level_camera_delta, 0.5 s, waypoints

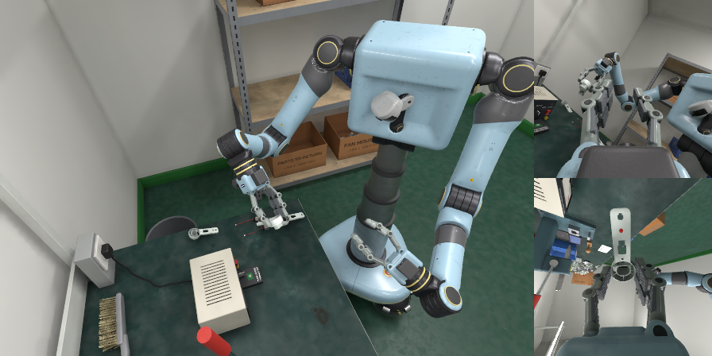R -32 675 525, 43 70 -57, 71 13 70, 39. L 179 629 445, -70 -43 57, 71 -48 51, 35. Camera 942, -5 70 71, 100 8 0

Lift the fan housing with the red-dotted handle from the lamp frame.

R594476481471461508490 L495550496528515490499
